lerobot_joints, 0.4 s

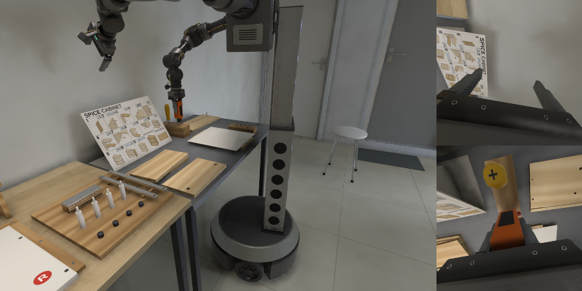R joints 76 9 -118 79 -58 -8 -6, 501 -107 909, 0 0 -100, -23 -97 0, 42. L joints 92 69 -96 113 -32 -16 10, 625 349 1248, 74 -34 -57, 52 -24 82, 110. Torso joints 941. Base. Camera -85 1186 1279, 23 -89 -40, -97 -24 -3
{"right_j1.pos": 75.9, "right_j2.pos": 9.1, "right_j3.pos": -117.9, "right_j4.pos": 78.7, "right_j5.pos": -57.6, "right_j6.pos": -8.0, "right_j7.pos": -6.2, "right_grip.pos": 38, "left_j1.pos": 92.1, "left_j2.pos": 68.7, "left_j3.pos": -95.9, "left_j4.pos": 112.5, "left_j5.pos": -32.3, "left_j6.pos": -15.9, "left_j7.pos": 10.5, "left_grip.pos": 100, "t1.pos": 941.1, "forward.pos": 0.0, "left.pos": 0.0, "turn_left.pos": 0.0}

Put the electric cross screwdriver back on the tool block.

{"right_j1.pos": 76.0, "right_j2.pos": 9.1, "right_j3.pos": -117.9, "right_j4.pos": 78.6, "right_j5.pos": -57.8, "right_j6.pos": -7.8, "right_j7.pos": -6.2, "right_grip.pos": 63, "left_j1.pos": 92.1, "left_j2.pos": 68.7, "left_j3.pos": -95.9, "left_j4.pos": 112.6, "left_j5.pos": -32.2, "left_j6.pos": -15.9, "left_j7.pos": 10.4, "left_grip.pos": 100, "t1.pos": 941.2, "forward.pos": 0.0, "left.pos": 0.0, "turn_left.pos": 0.0}
